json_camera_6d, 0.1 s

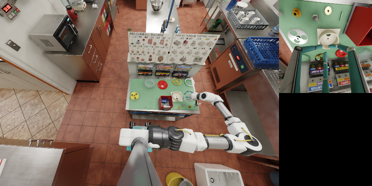R 518 35 1059, -16 1 99, -85 -51 -13, 25, tips 0 -19 199, 16 10 199, -16 9 199. Base. Camera 2024, -1 -40 -91
{"arm": {"position": [0.518, 0.035, 1.059], "rotation": [-0.498, 0.863, -0.087, -0.853, -0.506, -0.131], "gripper": 0.025, "thumb": [0.000, -0.019, 0.199], "index": [0.016, 0.010, 0.199], "middle": [-0.016, 0.009, 0.199]}, "base": [0.000, 0.000, 0.000]}

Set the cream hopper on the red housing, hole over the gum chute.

{"arm": {"position": [0.527, 0.038, 1.110], "rotation": [-0.507, 0.803, -0.313, -0.848, -0.530, 0.013], "gripper": 0.011, "thumb": [0.000, -0.018, 0.199], "index": [0.015, 0.009, 0.199], "middle": [-0.015, 0.009, 0.199]}, "base": [0.000, 0.000, 0.000]}
